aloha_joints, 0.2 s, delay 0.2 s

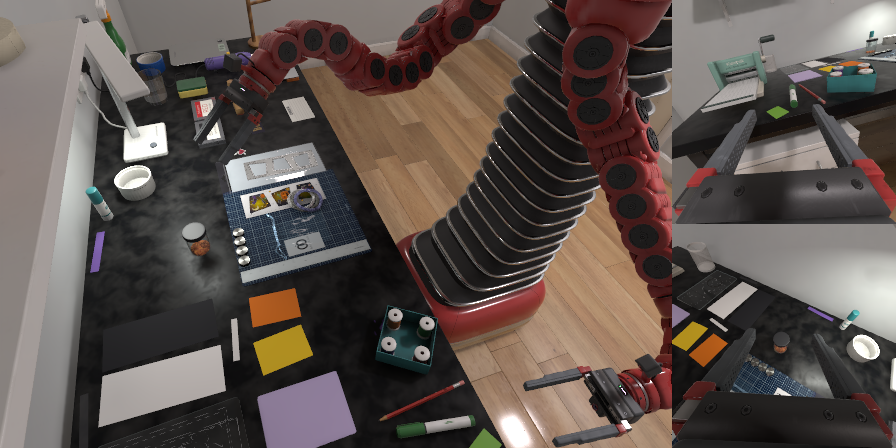R joints 20 18 -28 19 -20 -28 159, 802 8 995, 74 36 -57, 44 -90 0, 80. L joints -49 -16 20 -3 56 31 -120, 378 615 798, 99 -14 -7, -15 -98 -11, 80. Torso joints 591. Camera 771 699 1510, -21 -62 -76, -95 32 0
[-0.859, -0.273, 0.343, -0.045, 0.978, 0.548, -2.093, 1.00, 0.351, 0.312, -0.490, 0.333, -0.341, -0.490, 2.774, 1.00, 0.591]

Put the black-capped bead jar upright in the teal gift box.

[-0.861, -0.275, 0.342, -0.042, 0.983, 0.546, -2.099, 1.00, 0.352, 0.311, -0.489, 0.333, -0.339, -0.490, 2.773, 1.00, 0.548]
